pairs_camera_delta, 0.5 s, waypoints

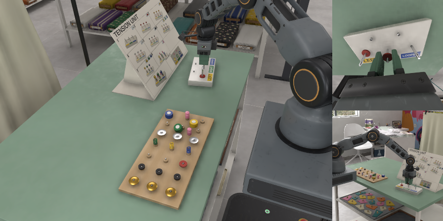R 162 -215 1252, 4 77 63, 19 -63 76, 23. Base. Camera 701, -4 -77 -63

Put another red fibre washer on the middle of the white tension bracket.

position x=+1 y=+23 z=+19 rotation rx=-0.1 ry=+0.0 rz=+0.1 grip=+10 | base forward=+0 left=+0 turn_left=+0.0
